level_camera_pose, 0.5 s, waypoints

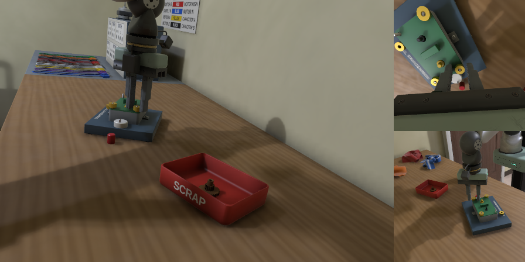R -112 185 683, 0 100 0, 91 0 -42, 27. Camera 256, 5 32 95, 99 -14 0
R472546421500600500591500458027

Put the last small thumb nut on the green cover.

R471541422500600500599500510027
